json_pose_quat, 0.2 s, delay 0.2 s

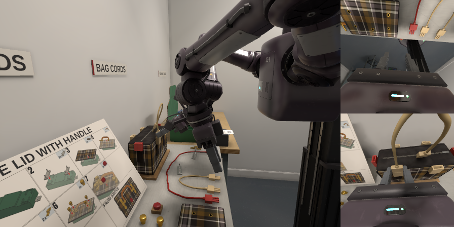R 536 25 173, 84 0 -54, 0 -100 -1, 31. L 315 259 171, -34 0 -94, -1 -100 0, 46. Base. Camera 344 735 410, 20 -96 -21, -98 -20 -3
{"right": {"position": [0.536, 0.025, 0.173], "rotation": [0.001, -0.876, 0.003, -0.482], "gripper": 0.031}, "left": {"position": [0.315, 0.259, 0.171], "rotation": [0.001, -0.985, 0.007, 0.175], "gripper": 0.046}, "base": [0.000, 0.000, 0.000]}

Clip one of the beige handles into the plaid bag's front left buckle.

{"right": {"position": [0.536, 0.026, 0.173], "rotation": [0.001, -0.878, 0.003, -0.479], "gripper": 0.053}, "left": {"position": [0.314, 0.259, 0.171], "rotation": [0.000, -0.985, 0.007, 0.174]}}
